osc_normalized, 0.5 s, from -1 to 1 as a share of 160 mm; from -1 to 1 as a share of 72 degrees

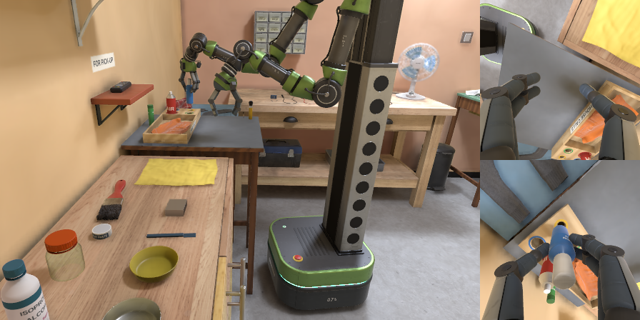R 651 -314 988, -1 0 -100, -77 64 1, 26, tips 0 -21 144, 12 21 146, -12 22 146. L 500 101 973, 0 0 -100, 98 22 0, 59, tips 0 39 145, 12 -38 146, -12 -38 146. Base. Camera 596 1343 1280, -12 -92 -38, -99 12 2

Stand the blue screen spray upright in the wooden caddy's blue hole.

[0.353, -0.056, -0.154, 0.000, 0.002, 0.018, 0.82, 0.000, 0.000, 0.000, 0.000, 0.000, 0.000, 0.000, 0.000, 0.000, 0.000, 0.000, 0.000, 0.000, 0.000, 0.000, 0.05, 0.000, 0.000, 0.000, 0.000, 0.000, 0.000, 0.000, 0.000, 0.000, 0.000, 0.000, 0.000]
